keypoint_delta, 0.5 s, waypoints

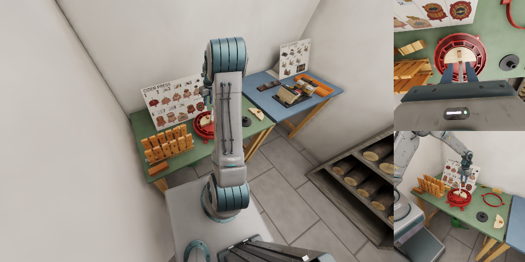R 71 558 649, 1 100 -2, 90 0 44, 29. Base. Camera 764, 0 80 60, 100 0 0

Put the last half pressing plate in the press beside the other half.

R499502503500500500500500500 B580499491
